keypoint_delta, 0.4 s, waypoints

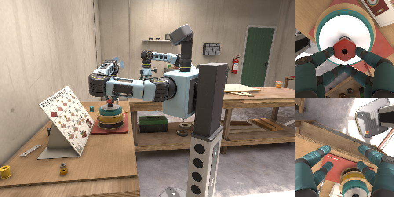R -6 250 1284, 0 100 0, 51 0 -86, 50, tips 19 -33 131, 19 33 131, -19 32 131, -19 -33 131. L -223 307 1100, 0 100 0, -79 1 61, 30, tips 19 23 130, 19 -23 130, -19 -6 125, -19 5 126. Base. Camera 1322, 0 26 97, 100 -2 0

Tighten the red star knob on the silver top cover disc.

R500500500502500496497500504t500500500i500500500m500500500r500500500 L507500483543499504456500496t500476491i500535483m500515492r500485492
